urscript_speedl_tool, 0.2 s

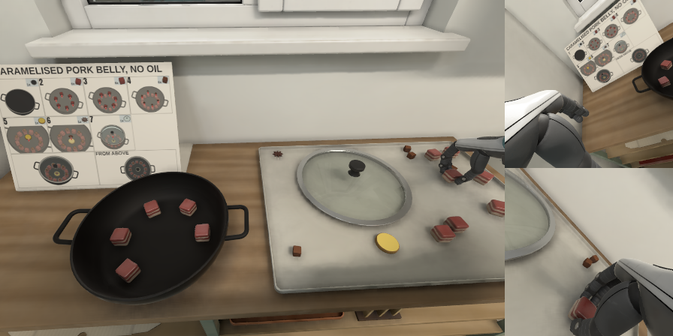R 520 406 434, 0 100 0, -16 0 99, 26, tips 15 25 124, 21 66 125, 4 66 125. L -414 172 15, 0 100 0, 43 0 -90, 96, tips 15 12 123, 21 -106 124, 4 -106 125. Base. Head -26 42. Camera 436, 0 66 75, 100 0 0

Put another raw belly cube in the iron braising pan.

speedl(in_tool([0.046, -0.009, -0.162, 0.00, 0.00, -0.13]), a=5) # right
rq_move(232) # right
set_thumb([0.000, 0.025, -0.010]) # right
set_index([-0.005, -0.021, -0.008]) # right
set_middle([0.000, -0.009, -0.006]) # right
speedl(in_tool([0.000, 0.000, 0.000, 0.00, 0.00, 0.00]), a=5) # left
rq_move(0) # left
set_thumb([0.000, 0.000, 0.000]) # left
set_index([0.000, 0.000, 0.000]) # left
set_middle([0.000, 0.000, 0.000]) # left
set_base([0.000, 0.000, 0.00])
set_head([0.00, 0.00])
